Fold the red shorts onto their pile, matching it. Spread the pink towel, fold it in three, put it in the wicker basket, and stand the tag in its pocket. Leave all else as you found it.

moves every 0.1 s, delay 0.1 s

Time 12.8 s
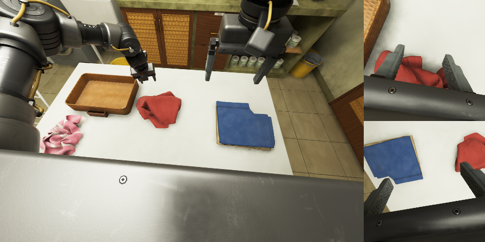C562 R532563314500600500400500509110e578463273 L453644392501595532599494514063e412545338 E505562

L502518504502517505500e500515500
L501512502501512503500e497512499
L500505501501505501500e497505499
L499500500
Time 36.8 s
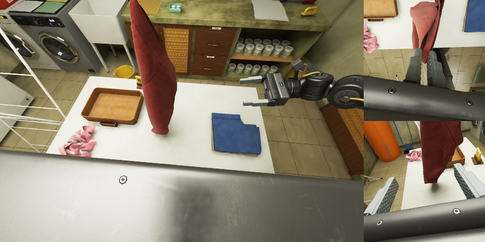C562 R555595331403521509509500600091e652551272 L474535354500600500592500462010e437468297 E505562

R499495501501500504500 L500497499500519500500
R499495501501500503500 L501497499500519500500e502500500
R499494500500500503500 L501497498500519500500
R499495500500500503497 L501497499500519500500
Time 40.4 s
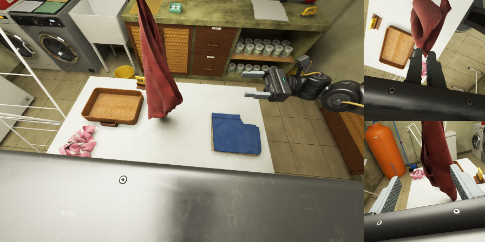C562 R554588333400503509509500600080e652555272 L475532353500600500509500400009e440467295 E505562

hold
hold
hold
hold
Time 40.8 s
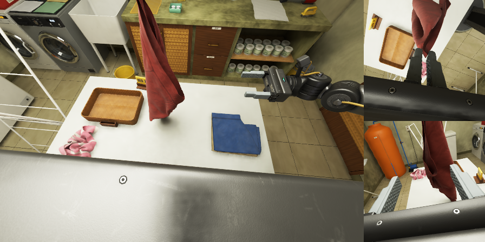C562 R554588333400503509509500600080e652555272 L475532353500600500509500400009e440467295 E505562

hold
hold
hold
hold
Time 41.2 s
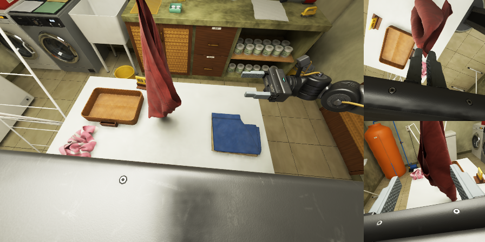C562 R554588333400503509509500600080e652555272 L475532353500600500509500400009e440467295 E505562

hold
hold
hold
hold
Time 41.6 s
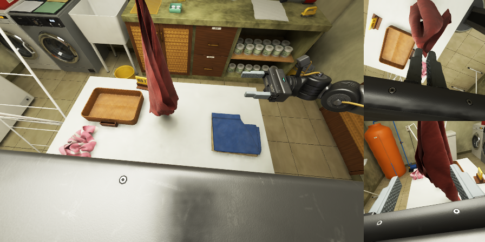C562 R554588333400503509509500600080e652555272 L475532353500600500509500400009e440467295 E505562

hold
hold
hold
hold
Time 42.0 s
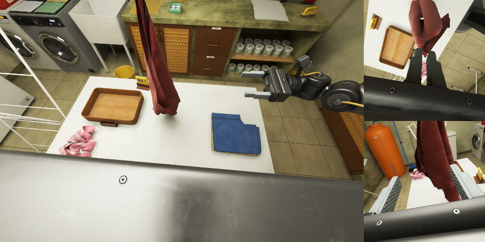C562 R554588333400503509509500600080e652555272 L475532353500600500509500400009e440467295 E505562

hold
hold
hold
hold
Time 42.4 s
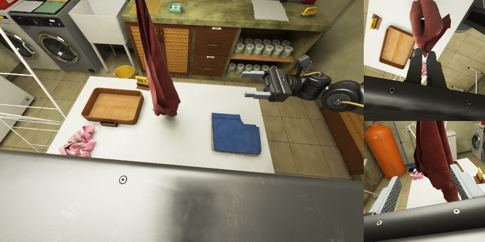C562 R554588333400503509509500600080e652555272 L475532353500600500509500400009e440467295 E505562

hold
hold
hold
hold
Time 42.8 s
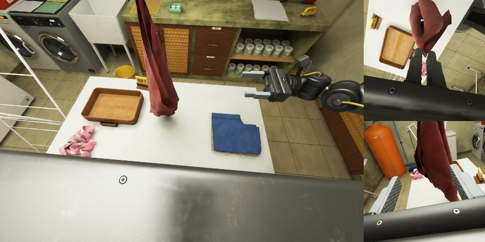C562 R554588333400503509509500600080e652555272 L475532353500600500509500400009e440467295 E505562

hold
hold
hold
hold
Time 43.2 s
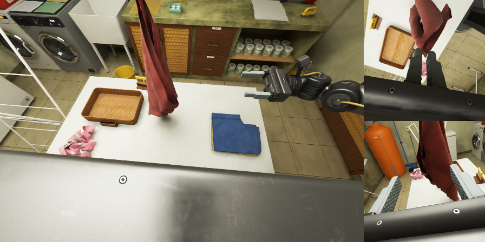C562 R554588333400503509509500600080e652555272 L475532353500600500509500400009e440467295 E505562

hold
hold
hold
hold
